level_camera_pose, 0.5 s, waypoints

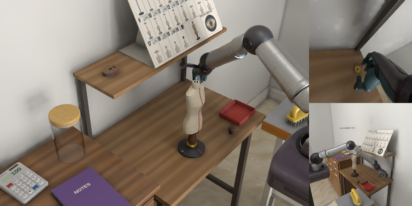R 188 1035 1513, -7 100 0, -5 0 100, 22, tips 16 21 106, 17 73 108, 6 43 74, -10 40 66, -21 39 60. Base. Camera 1070, 0 60 80, 100 0 0
R547759628493600500495500600022t500500500i500500500m500500500r500500500l500500500 B500500500

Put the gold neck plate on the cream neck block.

R547764632493600500495500600022
